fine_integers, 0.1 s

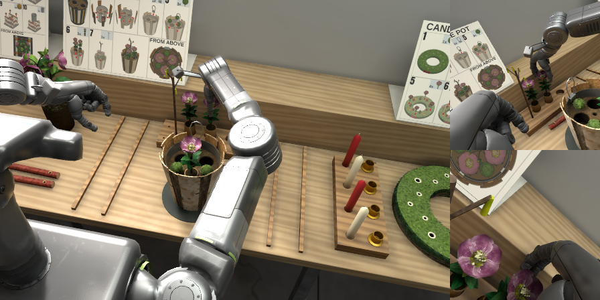R 708 -134 1033, 0 0 -100, 100 7 0, 65, tips 15 7 124, 24 87 126, 6 87 126, -10 40 66, -22 39 59. L 419 88 1177, 4 -39 -92, -95 28 -16, 22, tips 15 -21 124, 15 -72 125, 6 -43 74, -10 -41 66, -21 -39 59. Base. Camera -194 -288 1796, 68 8 -73, 17 -98 6
70817,-13352,103277,21425,22935,-32,6536,1463,672,12416,2364,8724,12555,623,8693,12568,-1009,4007,6605,-2155,3942,5932,41855,8758,117708,16911,-23479,5106,2196,1503,-2085,12425,1522,-7226,12532,643,-4336,7404,-977,-4069,6632,-2098,-3870,5926,0,0,0

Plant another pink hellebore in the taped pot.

70773,-13374,103335,21424,22933,-37,5884,1463,1272,12416,2364,8223,12555,623,8143,12568,-1015,4006,6617,-2126,3946,5934,41868,8747,117706,16914,-23481,5100,2167,1490,-2096,12425,1517,-7265,12537,641,-4346,7425,-981,-4075,6636,-2072,-3861,5920,4,2,1
